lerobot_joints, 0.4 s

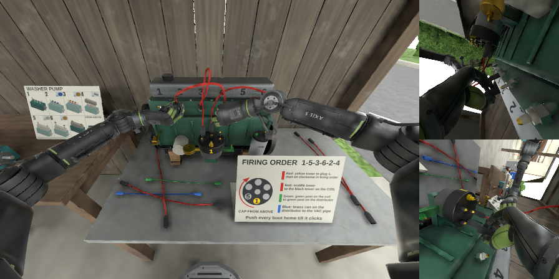R joints 94 40 -91 92 -69 34 86, 598 -44 355, 79 28 -55, -40 91 -11, 11, tips 19 33 124, 25 62 126, 5 57 126, -10 43 56, -22 42 51. L joints 71 47 -72 76 -12 42 -33, 644 135 395, 76 -56 34, 41 81 42, 13, tips 15 -33 124, 24 -61 125, 6 -62 125, -10 -43 56, -22 -42 51. Torso joints 398. Base. Head 0 41. Camera 108 1 675, 75 0 -66, 0 -100 0
{"right_j1.pos": 94.4, "right_j2.pos": 40.2, "right_j3.pos": -90.8, "right_j4.pos": 92.4, "right_j5.pos": -69.2, "right_j6.pos": 33.5, "right_j7.pos": 86.0, "right_grip.pos": 12, "right_thumb_x.pos": 19.3, "right_thumb_y.pos": 33.3, "right_thumb_z.pos": 124.0, "right_index_x.pos": 24.8, "right_index_y.pos": 62.1, "right_index_z.pos": 125.6, "right_middle_x.pos": 4.5, "right_middle_y.pos": 56.7, "right_middle_z.pos": 125.6, "right_ring_x.pos": -10.3, "right_ring_y.pos": 43.1, "right_ring_z.pos": 56.2, "right_little_x.pos": -22.2, "right_little_y.pos": 41.6, "right_little_z.pos": 51.1, "left_j1.pos": 70.9, "left_j2.pos": 47.2, "left_j3.pos": -71.8, "left_j4.pos": 76.0, "left_j5.pos": -12.0, "left_j6.pos": 42.5, "left_j7.pos": -33.4, "left_grip.pos": 14, "left_thumb_x.pos": 15.2, "left_thumb_y.pos": -33.3, "left_thumb_z.pos": 124.3, "left_index_x.pos": 23.6, "left_index_y.pos": -61.4, "left_index_z.pos": 125.0, "left_middle_x.pos": 6.1, "left_middle_y.pos": -61.7, "left_middle_z.pos": 125.0, "left_ring_x.pos": -9.9, "left_ring_y.pos": -42.6, "left_ring_z.pos": 55.6, "left_little_x.pos": -21.8, "left_little_y.pos": -41.6, "left_little_z.pos": 50.6, "t1.pos": 398.3, "forward.pos": 0.0, "left.pos": 0.0, "turn_left.pos": 0.0, "pan.pos": 0.0, "tilt.pos": 41.3}

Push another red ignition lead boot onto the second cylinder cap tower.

{"right_j1.pos": 94.4, "right_j2.pos": 40.2, "right_j3.pos": -90.7, "right_j4.pos": 92.3, "right_j5.pos": -69.1, "right_j6.pos": 33.6, "right_j7.pos": 86.0, "right_grip.pos": 0, "right_thumb_x.pos": 18.4, "right_thumb_y.pos": 61.9, "right_thumb_z.pos": 111.9, "right_index_x.pos": 21.4, "right_index_y.pos": 45.9, "right_index_z.pos": 119.5, "right_middle_x.pos": 5.0, "right_middle_y.pos": 42.6, "right_middle_z.pos": 118.4, "right_ring_x.pos": -10.5, "right_ring_y.pos": 42.9, "right_ring_z.pos": 56.4, "right_little_x.pos": -21.8, "right_little_y.pos": 41.7, "right_little_z.pos": 51.0, "left_j1.pos": 70.6, "left_j2.pos": 46.0, "left_j3.pos": -71.7, "left_j4.pos": 73.8, "left_j5.pos": -12.0, "left_j6.pos": 43.4, "left_j7.pos": -33.9, "left_grip.pos": 0, "left_thumb_x.pos": 18.4, "left_thumb_y.pos": -60.5, "left_thumb_z.pos": 113.2, "left_index_x.pos": 21.4, "left_index_y.pos": -47.5, "left_index_z.pos": 119.9, "left_middle_x.pos": 5.5, "left_middle_y.pos": -48.0, "left_middle_z.pos": 118.7, "left_ring_x.pos": -10.0, "left_ring_y.pos": -42.1, "left_ring_z.pos": 56.1, "left_little_x.pos": -21.5, "left_little_y.pos": -41.6, "left_little_z.pos": 50.6, "t1.pos": 398.3, "forward.pos": 0.0, "left.pos": -0.1, "turn_left.pos": 0.0, "pan.pos": 0.0, "tilt.pos": 41.3}
